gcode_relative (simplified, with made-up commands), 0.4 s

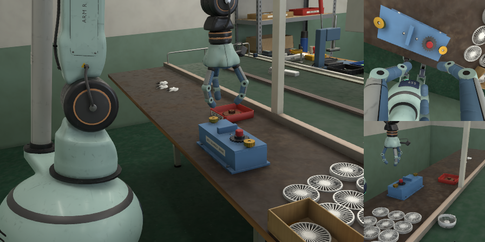R 303 -72 197, 0 0 -100, -37 -93 0, 60, tips 0 -38 146, 33 19 146, -33 19 146. Camera -306 -776 466, 53 78 -33, 82 -58 -7

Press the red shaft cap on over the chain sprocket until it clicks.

M2
